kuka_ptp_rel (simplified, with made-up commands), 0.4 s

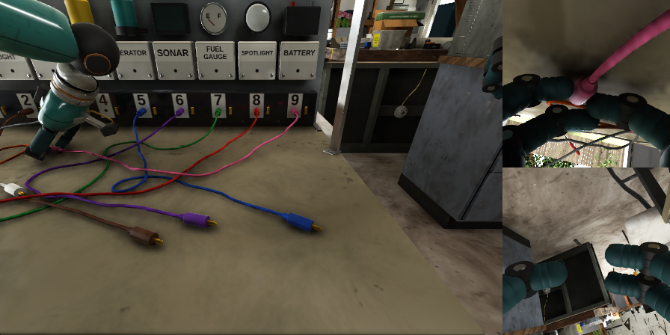R joints 30 56 10 133 44 -91 -33, 501 -344 132, 67 0 -74, 27 93 25, 26, tips 0 -22 129, 12 21 131, -12 21 131. L joints 93 55 -86 75 56 -94 55, 598 394 8, 8 67 -74, -98 -8 -18, 0, tips 0 9 128, 12 -16 131, -12 2 128. Torso joints 415. Base. Head 0 29. Camera 191 0 193, 88 0 -48, 0 -100 0

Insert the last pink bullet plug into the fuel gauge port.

R: GRIP(25.7)
L: PTP_REL {A1 0.09, A2 0.30, A3 0.10, A4 0.46, A5 0.05, A6 -0.23, A7 0.04}
L: GRIP(0.4)
